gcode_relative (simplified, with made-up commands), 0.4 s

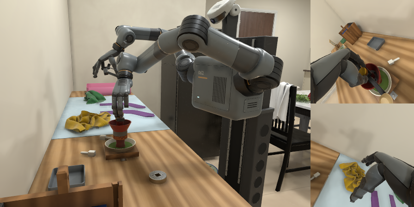R 447 -424 1088, -1 0 -100, 87 -49 -1, 96, tips 17 -13 122, 29 106 123, 6 107 125, -13 40 67. L 498 -121 969, -1 -1 -100, -51 -86 1, 25, tips 15 -25 123, 25 -67 125, 6 -66 125, -14 -43 56. Base. Camera 805 707 1204, -48 -85 -22, -87 49 1

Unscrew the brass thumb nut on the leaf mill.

T2 G91 G1 X1.7 Y-0.7 Z1.2 A-0.1 B-0.6 C-46.3 S35.6
T2 M100 (thumb) 0.4 5.0 0.0
T2 M100 (index) 1.1 -5.0 0.1
T2 M100 (middle) 0.0 -6.8 0.0
T2 M100 (ring) -0.2 0.9 5.0
